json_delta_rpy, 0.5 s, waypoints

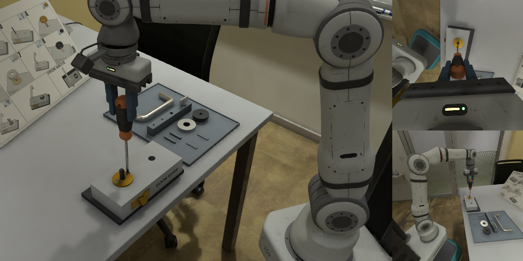R 483 -204 240, 0 0 -100, 71 -71 0, 31. Base. Camera 567 418 691, -28 -73 -62, -95 32 5

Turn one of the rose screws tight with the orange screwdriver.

{"arm": {"position": {"x": 0.4, "y": -0.3, "z": 4.8}, "rotation": {"roll": 0.1, "pitch": 0.2, "yaw": -30.8}, "grip": 0.19}, "base": {"forward": 0.1, "left": 0.0, "turn_left": 0.0}}
